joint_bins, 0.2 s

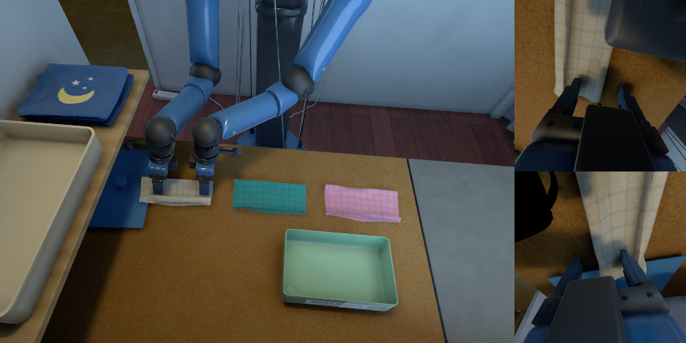R joints 10 4 104 -12 -103 -108, 463 -326 16, 5 -21 -98, 100 9 3, 72. L joints -46 28 71 3 -92 -38, 452 -188 15, 4 -12 -99, -99 -10 -3, 71. Torso joints 661. Base. Camera 968 6 862, -55 -4 -83, -9 100 2

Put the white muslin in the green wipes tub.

128 128 127 127 128 128 88 128 128 128 128 128 128 85 128 128 128 128
